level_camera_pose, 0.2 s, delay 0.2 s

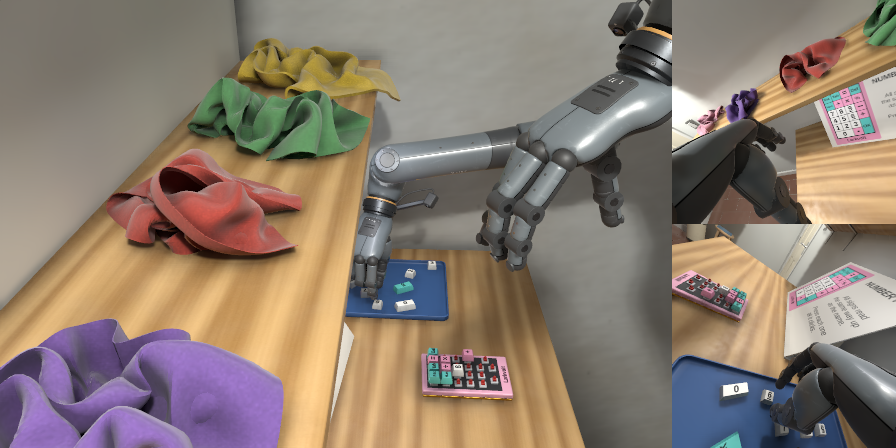R 52 670 1010, 1 100 0, -49 1 -87, 10, tips 17 28 123, 25 64 125, 6 44 75, -13 40 66. L 181 262 483, 0 100 0, 95 0 32, 96, tips 17 13 122, 29 -106 123, 6 -107 125, -18 -107 121. Camera 715, -1 47 88, 100 3 0
R513668502501600500451501413010t500500500i500500500m500500500r500500500 L545565371500600500595500532096t500500500i500500500m500500500r500500500

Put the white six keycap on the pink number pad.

R513671501501600501451501413010
